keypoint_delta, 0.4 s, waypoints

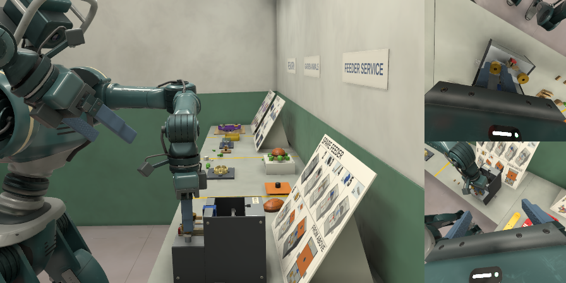R -172 102 659, 58 67 46, 68 -8 -73, 110. L -67 337 860, 0 100 0, -15 0 99, 23. Base. Camera 1263, -1 18 98, 100 4 0

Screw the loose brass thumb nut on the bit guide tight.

R500500500 L499500500532500484468500516 B500500500
